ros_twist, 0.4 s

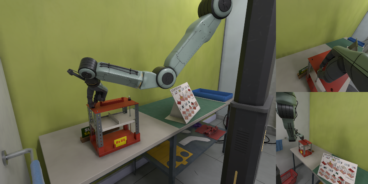R 513 451 283, 33 13 -93, 42 -91 2, 2, tips 19 42 148, 21 73 150, 8 53 83, -14 50 74. Base. Camera -204 792 528, 70 -67 -24, -70 -72 -2

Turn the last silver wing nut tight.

twist: {linear: {x: 0.000, y: -0.003, z: 0.018}, angular: {x: 0.01, y: -0.04, z: 0.39}}
gripper: {position: 0.005}
thumb: {thumb_x: -0.004, thumb_y: -0.017, thumb_z: 0.003}
index: {index_x: -0.002, index_y: 0.021, index_z: 0.005}
middle: {middle_x: 0.000, middle_y: 0.000, middle_z: 0.003}
ring: {ring_x: 0.000, ring_y: -0.002, ring_z: 0.002}
cmd_vel: {linear: {x: 0.000, y: 0.000}, angular: {z: 0.000}}
